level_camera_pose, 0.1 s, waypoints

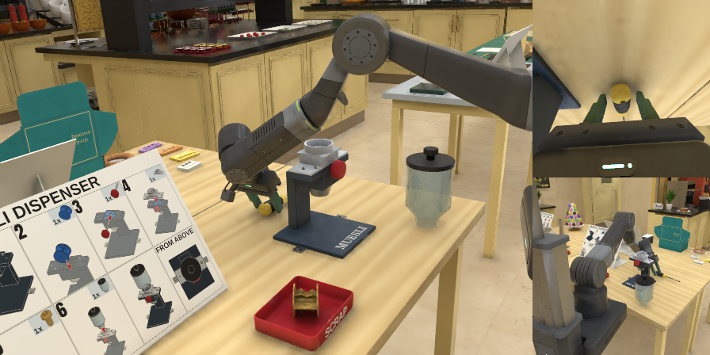R -28 543 1213, 27 86 42, -84 0 54, 53. Base. Camera 1325, -2 36 93, 100 6 0
R493636553527586542416500554053 B500500500

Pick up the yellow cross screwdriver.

R493637554527587542416500554013 B500501500
